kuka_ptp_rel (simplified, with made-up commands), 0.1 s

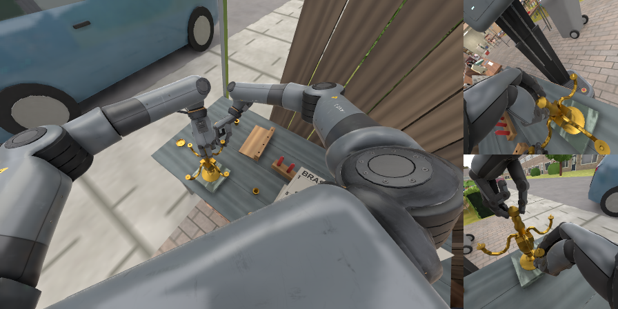R joints 58 46 -75 61 140 -76 -49, 504 -148 162, -66 23 -71, 33 95 1, 3, tips 17 37 123, 24 55 124, 6 59 123, -14 43 56. L joints 76 20 -74 78 114 -97 -108, 450 -54 240, 0 0 -100, 100 -1 0, 21, tips 16 -28 123, 25 -66 124, 6 -66 125, -13 -40 60. Torso joints 751. Base. Head -23 59. Camera 112 -26 750, 47 -20 -86, -39 -92 0

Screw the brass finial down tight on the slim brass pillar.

R: PTP_REL {A1 0.02, A2 0.01, A3 -0.02, A4 0.07, A5 -0.01, A6 0.05, A7 0.05}
R: GRIP(0.0)
L: PTP_REL {A1 -0.86, A2 1.57, A3 0.68, A4 1.46, A5 0.32, A6 2.32, A7 4.00}
L: GRIP(6.5)
